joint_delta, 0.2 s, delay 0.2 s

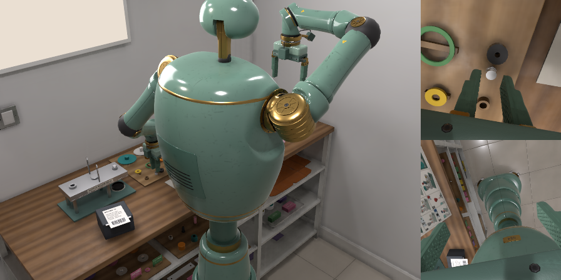R joints 124 8 -97 95 -90 103 -129, 347 26 581, 0 0 -100, 0 -100 0, 110. L joints -27 36 24 70 69 -75 -14, 129 595 45, 0 0 -100, 0 -100 0, 26. Torso joints 567. Base. Camera -783 -835 1113, 58 66 -48, 74 -67 -3

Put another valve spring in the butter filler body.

L526493486455488530468500
